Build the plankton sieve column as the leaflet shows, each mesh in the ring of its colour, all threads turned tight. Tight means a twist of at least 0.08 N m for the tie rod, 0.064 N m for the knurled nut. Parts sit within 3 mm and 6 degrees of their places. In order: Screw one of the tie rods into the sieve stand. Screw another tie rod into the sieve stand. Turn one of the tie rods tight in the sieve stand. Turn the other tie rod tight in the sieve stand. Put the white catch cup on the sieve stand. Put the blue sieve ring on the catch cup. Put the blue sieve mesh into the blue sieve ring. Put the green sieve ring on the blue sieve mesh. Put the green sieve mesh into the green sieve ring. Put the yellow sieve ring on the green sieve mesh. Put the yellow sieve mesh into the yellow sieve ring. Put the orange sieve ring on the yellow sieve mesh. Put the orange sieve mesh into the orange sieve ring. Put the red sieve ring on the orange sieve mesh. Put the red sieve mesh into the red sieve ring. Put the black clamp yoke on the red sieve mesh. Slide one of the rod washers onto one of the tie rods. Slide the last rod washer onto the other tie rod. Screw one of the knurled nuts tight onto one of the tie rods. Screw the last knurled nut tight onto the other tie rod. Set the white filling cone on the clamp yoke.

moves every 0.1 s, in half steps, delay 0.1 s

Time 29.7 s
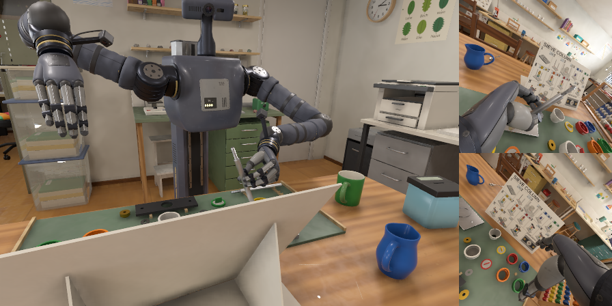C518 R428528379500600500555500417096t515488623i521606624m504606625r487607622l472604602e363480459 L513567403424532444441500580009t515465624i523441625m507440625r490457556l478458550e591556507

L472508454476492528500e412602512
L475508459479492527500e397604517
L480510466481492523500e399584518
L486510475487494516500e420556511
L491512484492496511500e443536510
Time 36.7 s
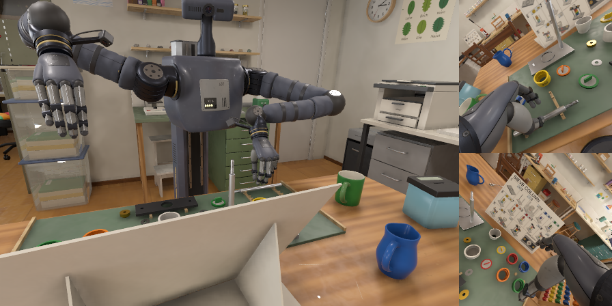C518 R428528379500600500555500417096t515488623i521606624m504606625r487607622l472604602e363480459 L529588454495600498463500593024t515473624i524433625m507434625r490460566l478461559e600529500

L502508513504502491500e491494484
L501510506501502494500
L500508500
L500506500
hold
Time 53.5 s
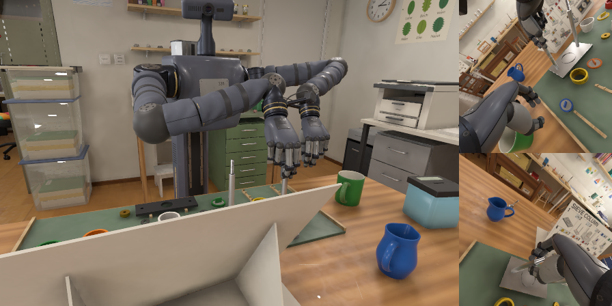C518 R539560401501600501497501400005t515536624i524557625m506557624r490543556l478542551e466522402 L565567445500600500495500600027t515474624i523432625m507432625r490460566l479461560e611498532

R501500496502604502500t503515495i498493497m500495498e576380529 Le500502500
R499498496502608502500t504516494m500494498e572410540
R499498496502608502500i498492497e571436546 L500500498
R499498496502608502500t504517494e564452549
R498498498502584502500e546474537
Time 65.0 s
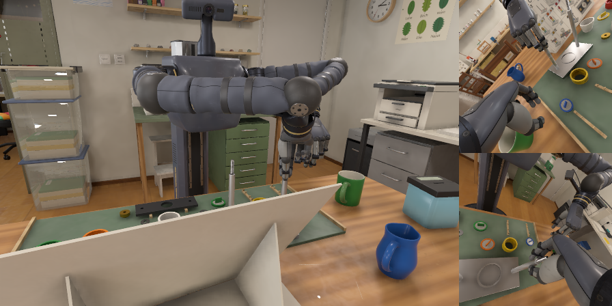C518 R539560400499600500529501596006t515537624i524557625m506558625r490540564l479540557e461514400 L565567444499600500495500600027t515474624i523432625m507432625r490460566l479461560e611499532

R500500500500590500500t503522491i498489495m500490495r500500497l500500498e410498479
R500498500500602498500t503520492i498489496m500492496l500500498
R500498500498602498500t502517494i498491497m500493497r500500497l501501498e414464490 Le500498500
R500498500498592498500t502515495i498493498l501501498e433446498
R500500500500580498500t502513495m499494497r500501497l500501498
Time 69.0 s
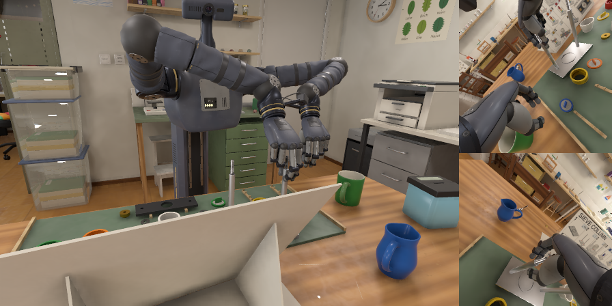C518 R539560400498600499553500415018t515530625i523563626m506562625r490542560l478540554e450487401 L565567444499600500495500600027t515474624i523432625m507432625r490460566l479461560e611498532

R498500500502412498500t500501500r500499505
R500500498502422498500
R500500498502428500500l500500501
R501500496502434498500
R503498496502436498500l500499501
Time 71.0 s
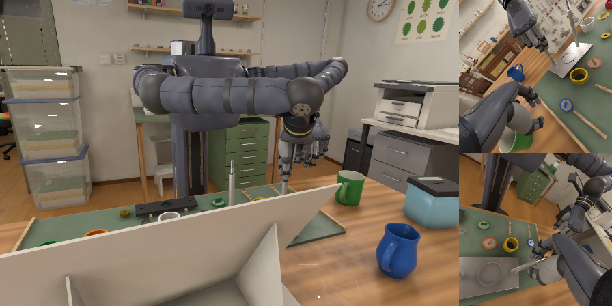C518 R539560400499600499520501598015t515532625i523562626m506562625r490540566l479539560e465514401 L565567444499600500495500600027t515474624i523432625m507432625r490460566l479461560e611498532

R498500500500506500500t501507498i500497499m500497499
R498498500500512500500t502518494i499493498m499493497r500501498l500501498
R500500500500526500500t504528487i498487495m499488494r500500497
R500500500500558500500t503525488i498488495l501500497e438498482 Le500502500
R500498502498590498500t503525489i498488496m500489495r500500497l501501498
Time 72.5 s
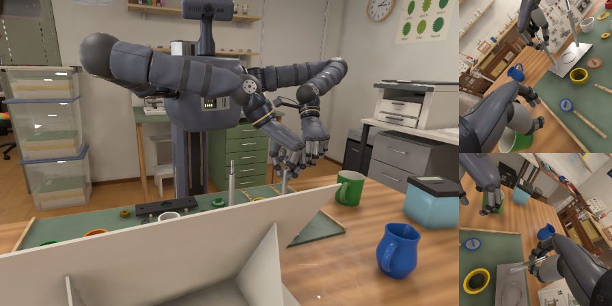C518 R539560401499600500592500461005t515537624i524558625m506557624r490542556l478542551e439494398 L565567445499600500495500600027t515474624i523432625m507432625r490460566l479461560e611498532

R503500496498590500500t502510496i499496498m500497498e563480510
R503500496500600500500t502511496
R501498496500608500500t502513495i499495498m500496498
R501498494498610502500t502518494i498493498m500494498e599498525
R501498494498610502500t503520492i498492497m499493497
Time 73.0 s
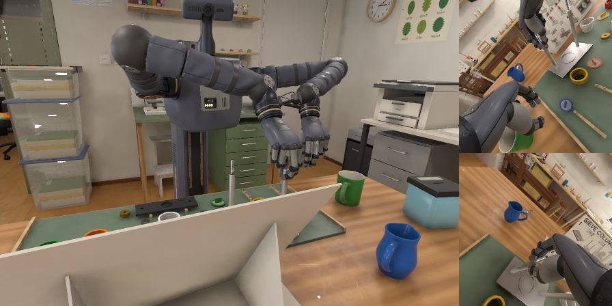C518 R539561401501600500525500403006t515537624i524557624m506557624r490543556l478542551e460491403 L565567445500600500495500600027t515474624i523432625m507432625r490460566l479461560e611498532

R499498496500610502500e592514532
R499500496500610500500t503519493i499494498m500495497
R497500495500610502500t503517493e575522535
R497498495500610502500
R497498495500610500500t504516494i499496498e555526531
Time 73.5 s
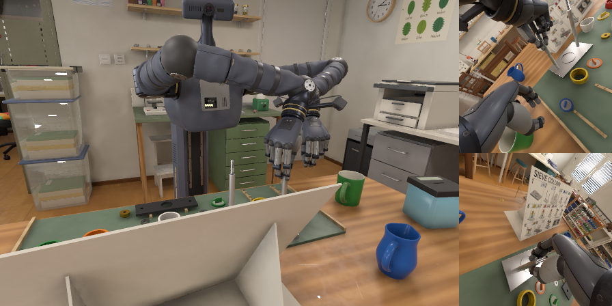C518 R540560401500600499429499429005t513536624i523556624m506557624r490543556l478542551e482497411 L565567445499600500495500600027t515474624i523432625m507432625r490460566l479461560e611498532

R496498497502594500500e543514529
R496498497502550500500t506517494
R496498497502516500500t506519493i499495498m499494497
Rt506520492i499494498m499493496
hold
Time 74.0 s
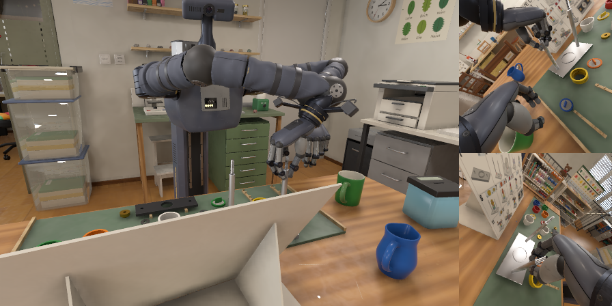C518 R540561400500600499403500475005t513537624i523557624m506557624r490543556l478542551e487499415 L565567445499600500495500600027t515474624i523432625m507432625r490460566l479461560e611498532

R496498499502494502500t504512496i499496499m500496498
R496498499502482502500t501502500i500499500m500499500e496482501
R494498497502462502500t500498500i500501500m500501500e488464500
R494498497502428500500t500498500i500503500m500503500
R496500499502402502500t500499499i500503500
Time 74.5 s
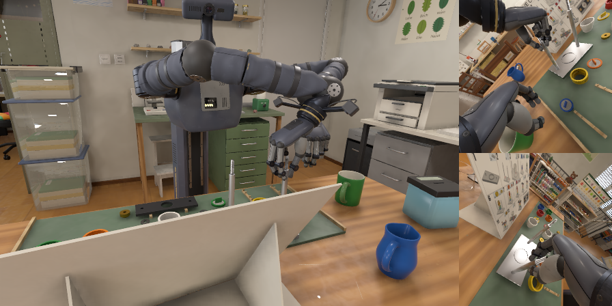C518 R539560400500600498411499454009t513533624i524557624m505558624r490543556l478542551e484493414 L565567445499600500495500600027t515474624i523432625m507432625r490460566l479461560e611498532

R498500502502394502500i500501500
R498500502502392502500
R498498502502392502500
R498500502502392502500t499503499e416482470
R498500500502392502500
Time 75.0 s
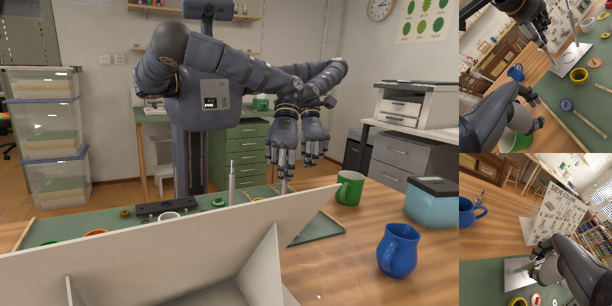C518 R539560400500600499493499400013t514532624i524559624m505560624r490543556l478542551e465486406 L565567445499600500495500600027t515474624i523432625m507432625r490460566l479461560e611498532

R498500500502392500500t499503500e404500472
R498500500502392500500
R498500500500398500500e416514482
R498500500500410500500
R500500498502420500500
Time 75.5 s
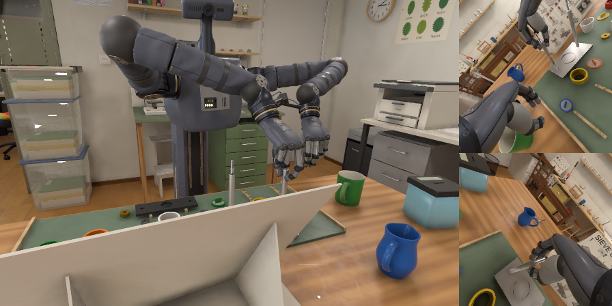C518 R539560400499600499575500434011t513534624i524559624m505560624r490543556l478542551e446487401 L565567444499600500495500600027t515474624i523432625m507432625r490460566l479461560e611498532

R500500498502428500500t500499500
R501500496502432500500
R501500496502434498500
R502500498502434498500e494570487
R500500500500428500500e505598487
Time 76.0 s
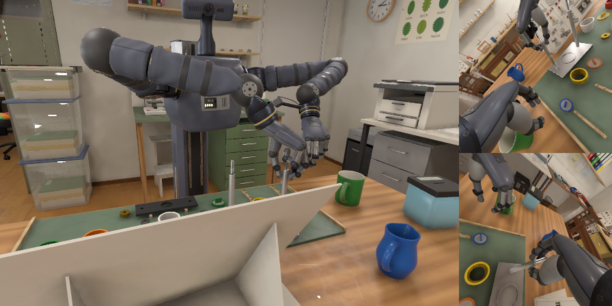C518 R539560400499600499600501504011t513533624i524559625m505560624r490543556l478542551e437499397 L565567445499600500495500600027t515474624i523432625m507432625r490460566l479461560e611498532

R498500500500420502500e524594492
R498502498500410502500
R500502498502400502500
R502500500502394500500e597512514
R502500500500392500500
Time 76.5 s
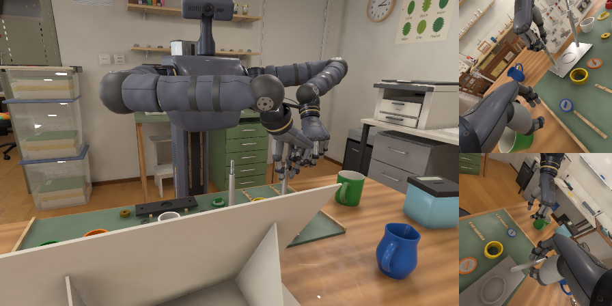C518 R539560400499600499563501578012t513533624i524560625m505560624r490543556l478542551e454514398 L565567444499600500495500600027t515474624i523432625m507432625r490460566l479461560e611498532

R500498500498416500500
R500500502500460502500
Rt501499500i500501500m501501500r500499502l500499501
Rr500498504l500498503
Rt501499500i500502500m501501500r500499504l501499504
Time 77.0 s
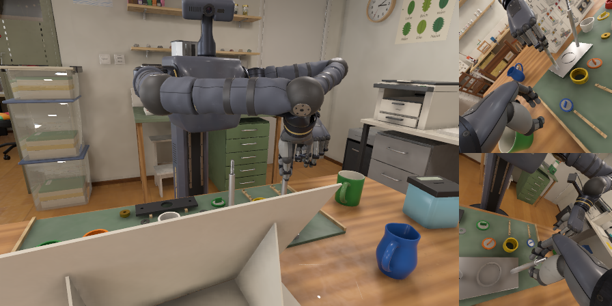C518 R539560400500600500519500598012t514533624i524560624m506561624r490542557l478541552e465515401 L565567444499600500495500600027t515474624i523432625m507432625r490460566l479461560e611498532

Rt501503501i500498501m500498501r500498508l501498507
R500502500500502500500i500498501l501499506
R500502500500504500500t501504501i500497501m500497501
R500500500500506500500t501506498i500498499m500498499l500500501
R500500500500510500500t502515494i499494497m500494497r500501498l500500498
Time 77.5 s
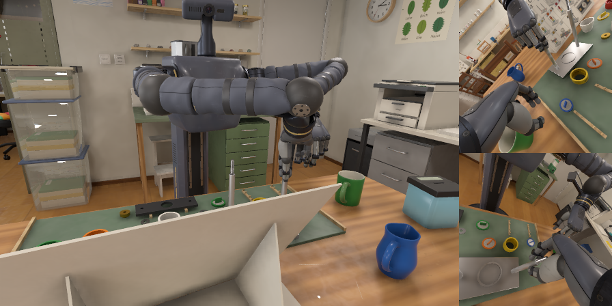C518 R539561400500600500522501598009t515535625i524558626m506559625r490540566l479539559e465515401 L565567444499600500495500600027t515474624i523432625m507432625r490460566l479461560e611498532

R500500500500516500500t502518493i498493497m500493496r500500497
R500498500498538500500t502514495r500500497l501500497e456496488
R500498502498572500500t502517494i498492498m499492497r500500497
R498498500500596498500t502517493i499492497r500500497l501501498e404494480
R500498500500602498500r500500497l500501498
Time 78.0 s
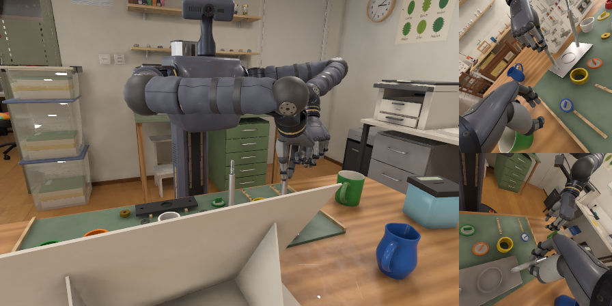C518 R539561400499600499560502580006t515537624i523557625m506558624r490540562l479539556e449514397 L565567444499600500495500600027t515474624i523432625m507432625r490460566l479461560e611498532

R500498500500596498500t502515494i499493497m500493496r500500497l500500498e424466494
R502498500500586498500t501514495m500494497l500500498e447450498
R502498500500578498500i498494498r500501498l500501498
R500498500498574498500l500501498
R502498498498572498500r499501498e495448507
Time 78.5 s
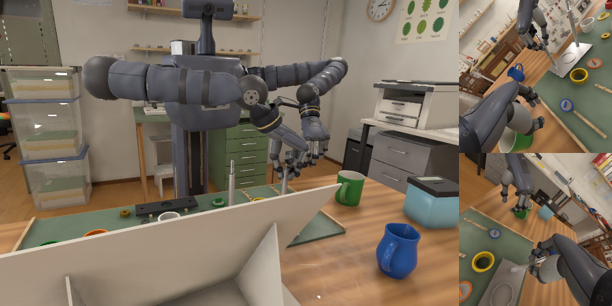C518 R539561400499600499600501508005t515537624i524557625m506558624r491541558l479541553e436503397 L565567445499600500495500600027t515474624i523432625m507432625r490460566l479461560e611498532

R502498498500572498500
R502498498500574500500r499501499l500501499e523464506
R503498496500578500500
R501498496500584500500e550480507
R501498496500594500500t501514495r500502499
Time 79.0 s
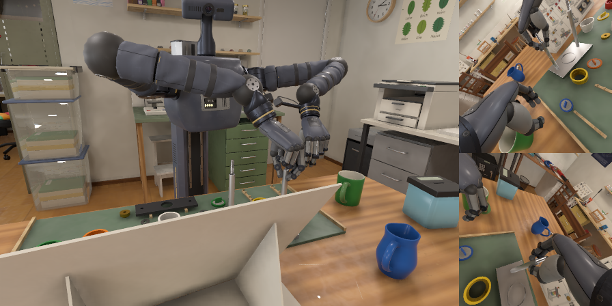C518 R539561401500600500581500441005t515537624i523557625m506557624r490542556l478542551e443494399 L565567445499600500495500600027t515474624i523432625m507432625r490460566l479461560e611498532

R501498496498600500500e583484516
R501498496498604500500
R499498496500604502500
R499498496500604502500t506514496i499497499m500495498e590504529
R497498495500604502500t507513496
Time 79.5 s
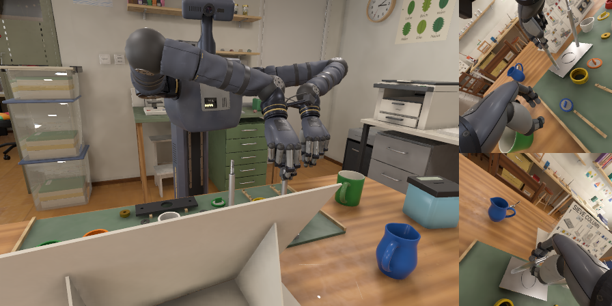C518 R540561401501600500499500400005t510537623i523555624m506557624r490543556l478542551e466493404 L565567445499600500495500600027t515474624i523432625m507432625r490460566l479461560e611498532

R496498497500604502500t509513496i500498499m500496498
R498500500502604502500t509512496i500498499m500499499e572504538
R500502498502604500500t510511497m500501500e571484546
R500498498500588500500m500501500e556488539
R500498498500548500500t511510497i499496499m500499500
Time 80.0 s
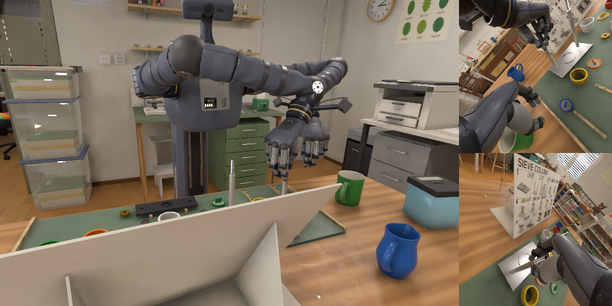C518 R539561401500600499417499444003t509539623i524557625m506555623r490543556l478542551e484493414 L565567445500600500495500600027t515474624i523432625m507432625r490460566l479461560e611498532

Ri498494498
hold
R500500498t512508498
R500500498502496500500t507505499i499497499e502494502
R501500496502484500500t501501500i500499500e496490499
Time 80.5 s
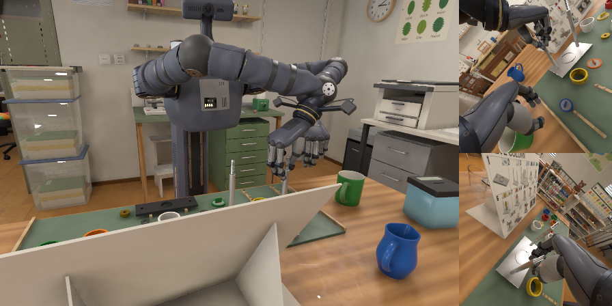C518 R539561401500600498411499454002t509539623i523557625m506554623r490543556l478542551e485493415 L565567445499600500495500600027t515474624i523432625m507432625r490460566l479461560e611498532

R501500496502462500500t500499500i500501500m500502500
R501500496502428500500t501498500i500503500m500503500
R500500498502402502500t503497500i500505500m500504500e447460480
R500498500502392502500t503498500m500504500
R500500502502392502500t503499499
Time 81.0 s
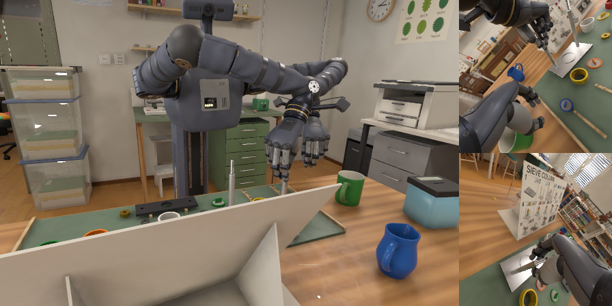C518 R539561400500600499455499411011t507534623i523561625m506558623r490543556l478542551e474485410 L565567444499600500495500600027t515474624i523432625m507432625r490460566l479461560e611498532

R500500502502392500500t503500499e416482470
R498500500503408496500
R496500499503448484500t500501500
R494500499507480475500
R494502499510492469500
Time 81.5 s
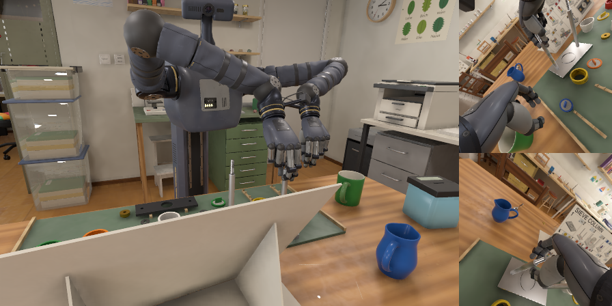C518 R539561400507600501529499404013t510533623i523562625m506560623r490543556l478542551e453485403 L565567444499600500495500600027t515474624i523432625m507432625r490460566l479461560e611498532

R494502497510492467500e436522482
R493502497512492468500
R493502497512492468500
R494504497512490468500
R496502497512490468500t502498501m500502501r500498504l500498504
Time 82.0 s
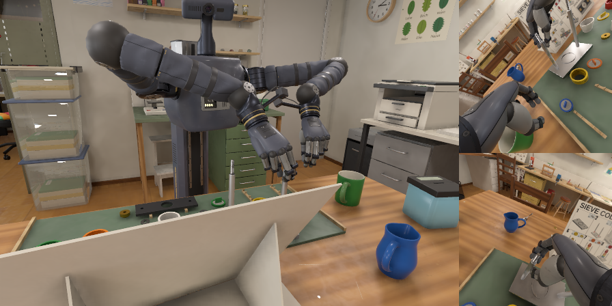C518 R539561400536592513536499407013t509534623i523562625m506560623r490543556l478542551e435493398 L565567444499600500495500600027t515474624i523432625m507432625r490460566l479461560e611498532

R494502497514492468500t503498501i501501500
R494502497513492472500m500502501r500499504e451538499
R496504497510494478500m500501501l501500502
R498502500507496485500t502499500m500501501r500499503
R498502500504496491500t502498501m500501501r500498503l500500502
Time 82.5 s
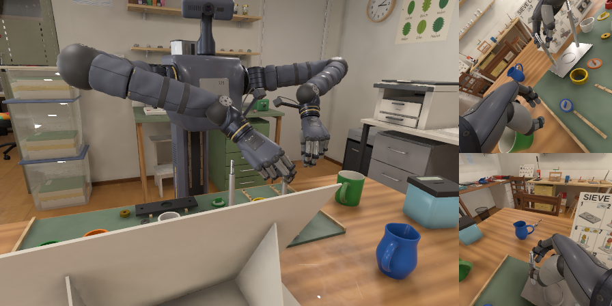C518 R538561400556578527543500410016t512532624i524563625m506562624r490541561l478540555e423503398 L565567444499600500495500600027t515474624i523432625m507432625r490460566l479461560e611498532

R498500500501498492500m500501501r500498503l500500502
Rt501499500r500500502
Rt501500500m500501500r500500502l500500502
hold
Rr500500502l501500501
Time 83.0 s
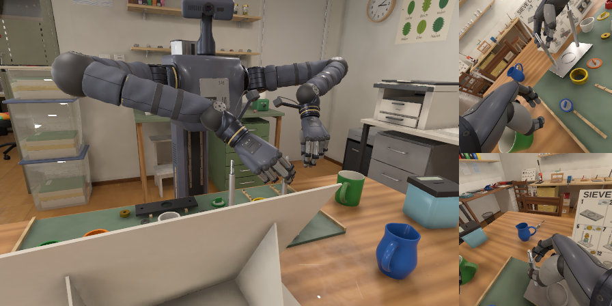C518 R538561400559575528544499410019t515530624i524563625m506564625r490540565l478540559e422505398 L565567444499600500495500600027t515474624i523432625m507432625r490460566l479461560e611498532

Rt501505500i500496500m500495500l501499501
hold
Ri500496500m500495500
Rt500499500i500496500m500495500
Ri500496500m500495500
Ri499500500m500495500
